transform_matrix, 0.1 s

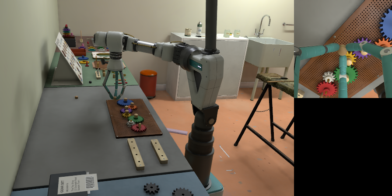R 465 -146 108, 0 0 -100, -99 -12 0, 15, tips 0 -15 199, 11 6 199, -12 7 199. Base. Camera 795 1099 625, -35 -86 -37, -93 35 6
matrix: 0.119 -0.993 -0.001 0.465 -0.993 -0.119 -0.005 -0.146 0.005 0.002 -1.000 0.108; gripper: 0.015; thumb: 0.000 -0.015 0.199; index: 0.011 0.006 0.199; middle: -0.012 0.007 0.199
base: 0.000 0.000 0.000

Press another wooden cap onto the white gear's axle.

matrix: 0.119 -0.993 -0.004 0.445 -0.993 -0.119 0.000 -0.081 0.000 0.004 -1.000 0.107; gripper: 0.000; thumb: 0.000 -0.009 0.197; index: 0.005 0.002 0.197; middle: -0.006 0.003 0.197
